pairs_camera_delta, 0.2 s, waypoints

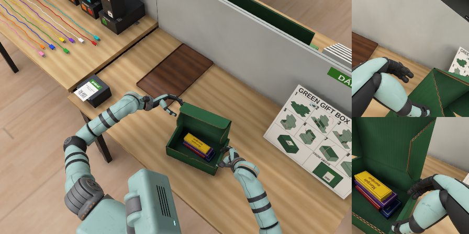R 186 170 1363, -54 28 80, 38 -76 52, 56, tips 13 5 104, 18 73 105, 3 74 105. L 9 -37 1389, 84 54 0, -43 68 -60, 58, tips 13 -4 104, 18 -74 105, 3 -74 105. Base. Camera 1356, -1 -52 -85

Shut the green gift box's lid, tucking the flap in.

R: position x=-1 y=+1 z=+2 rotation rx=-0.3 ry=-0.2 rz=+0.0 grip=+1 thumb thumb_x=+0 thumb_y=+0 thumb_z=+0 index index_x=+0 index_y=+1 index_z=+0 middle middle_x=-1 middle_y=+2 middle_z=+1 | L: position x=-2 y=-12 z=-9 rotation rx=-6.4 ry=-3.8 rz=+3.1 grip=-1 thumb thumb_x=+0 thumb_y=-1 thumb_z=+0 index index_x=+0 index_y=+0 index_z=+0 middle middle_x=+0 middle_y=+0 middle_z=+0 | base forward=+0 left=+0 turn_left=+0.0
